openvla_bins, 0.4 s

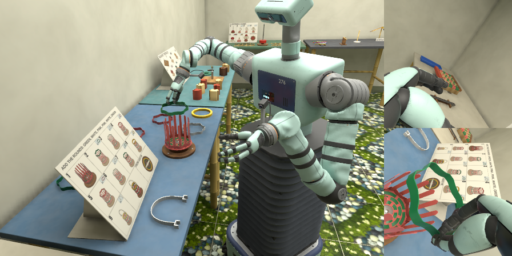R -80 -125 1171, -19 80 57, -49 42 -76, 12, tips 18 35 104, 18 45 104, 3 73 105. L 79 47 660, -98 13 17, 10 -43 90, 81, tips 13 10 103, 18 -89 104, 3 -89 105. Base. Camera 641, -5 -89 -46

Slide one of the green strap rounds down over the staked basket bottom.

132 135 124 129 125 126 0 128 128 128 128 128 128 128 128 128 128 128 128 128 128 128 255 128 128 128 128 128 128 128 128 128 128 128 128
